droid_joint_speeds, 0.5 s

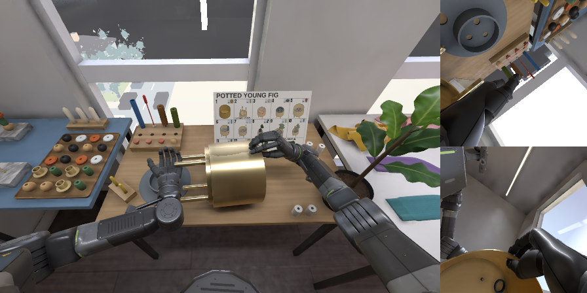R joints 46 18 -39 38 -24 100 76, 485 -84 228, -16 98 -15, -3 15 99, 0, tips 16 41 124, 24 54 126, 4 53 124, -12 50 121, -27 51 110. L joints 29 40 -70 114 126 83 94, 477 218 246, 75 20 63, -61 -18 77, 0, tips 65 -95 80, 23 -80 104, 5 -84 111, -13 -78 106, -32 -68 91. Torso joints 314. Base. Head 3 46. Camera 85 4 684, 67 4 -74, 5 -100 0

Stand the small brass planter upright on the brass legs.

[0.00, 0.00, 0.00, -0.01, 0.00, 0.00, 0.00, 1.00, 0.000, 0.000, 0.000, 0.001, -0.002, -0.002, 0.000, 0.000, 0.000, 0.000, 0.000, 0.000, 0.000, 0.000, 0.000, -0.05, 0.30, 0.06, 0.13, 0.06, -0.09, 0.14, 1.00, 0.000, 0.000, 0.000, 0.000, 0.000, 0.000, 0.000, 0.000, 0.000, 0.000, 0.000, 0.000, 0.000, 0.000, 0.000, 0.001, 0.000, 0.000, 0.000, 0.00, 0.00]
